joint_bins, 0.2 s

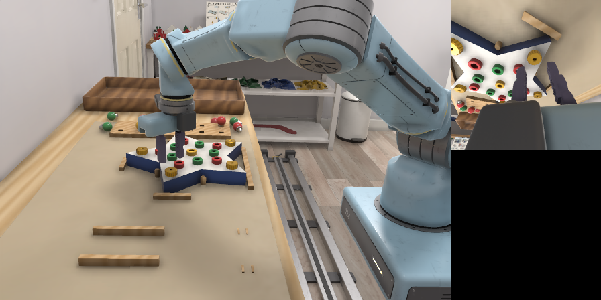R joints -40 58 -77 103 36 85 152, 562 -36 854, 0 0 -100, 78 63 0, 31. Torso joints 409. Base. Camera 497 737 1181, -4 -92 -38, -100 3 3

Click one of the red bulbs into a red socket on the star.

137 121 129 126 118 132 121 111 128 128 128 128
